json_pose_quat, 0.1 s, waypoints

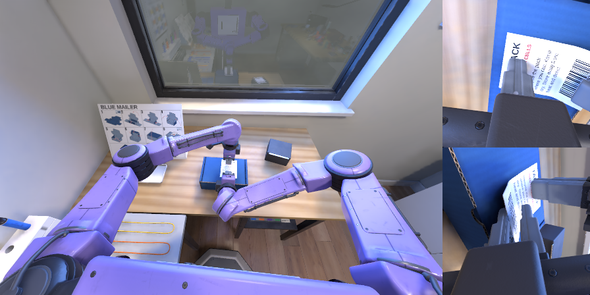R 457 4 103, 82 1 -57, 57 0 82, 14. L 540 7 93, 0 0 -100, -100 -1 0, 0. Base. Head 5 50. Camera 127 6 688, 64 6 -77, 9 -100 0
{"right": {"position": [0.457, 0.004, 0.103], "rotation": [0.324, 0.625, 0.630, 0.329], "gripper": 0.014}, "left": {"position": [0.540, 0.007, 0.093], "rotation": [0.001, -0.711, 0.703, 0.001], "gripper": 0.000}, "base": [0.000, 0.000, 0.000], "head": [0.088, 0.871]}

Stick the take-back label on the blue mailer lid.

{"right": {"position": [0.453, 0.004, 0.106], "rotation": [0.326, 0.624, 0.630, 0.327]}, "left": {"position": [0.540, 0.007, 0.089], "rotation": [0.001, -0.714, 0.700, -0.001]}, "head": [0.084, 0.889]}
